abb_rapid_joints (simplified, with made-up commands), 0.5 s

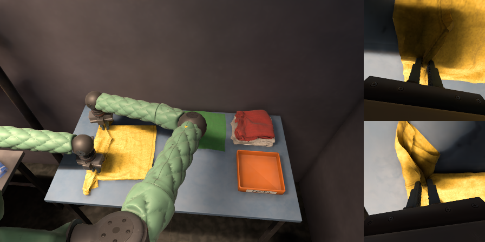R joints 70 32 -86 92 72 -84 60, 810 -80 18, 0 0 -100, 0 -100 0, 15. L joints 82 25 -108 118 73 -75 -101, 558 -46 18, 0 0 -100, -31 -95 0, 16. Torso joints 684. Base. Camera -86 -366 1097, 63 -9 -77, -15 -99 -1
T_ROB_R: MoveAbsJ [70.5,31.5,-86.0,91.7,72.5,-83.8,60.3], v10, fine, tool0;
T_ROB_R: g_MoveTo 15.0;
T_ROB_L: MoveAbsJ [81.7,24.7,-107.5,118.0,72.6,-75.3,-101.2], v10, fine, tool0;
T_ROB_L: g_MoveTo 15.8;
Set_torso [683.5];
Set_base [0.0,0.0,0.0];

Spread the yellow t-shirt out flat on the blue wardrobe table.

T_ROB_R: MoveAbsJ [70.4,31.6,-85.9,91.7,72.6,-83.8,60.2], v10, fine, tool0;
T_ROB_R: g_MoveTo 5.2;
T_ROB_L: MoveAbsJ [81.6,24.5,-107.5,117.9,72.7,-75.4,-101.3], v10, fine, tool0;
T_ROB_L: g_MoveTo 5.0;
